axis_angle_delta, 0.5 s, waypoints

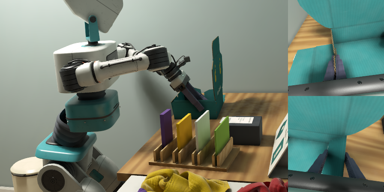R 494 93 57, 60 1 -80, -9 -99 -8, 57. L 504 329 21, 76 -11 -64, -14 -99 0, 2. Base. Camera 558 -1783 552, -16 96 -23, 99 14 -8

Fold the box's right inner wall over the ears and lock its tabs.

right position: 1.3 -2.6 -1.7; rotation: -0.39 -0.89 -0.22 17.5; gripper: 4.2
left position: 0.0 -0.1 -1.2; rotation: 0.09 -0.91 0.40 1.1; gripper: 0.0
base: 0.0 0.0 0.0
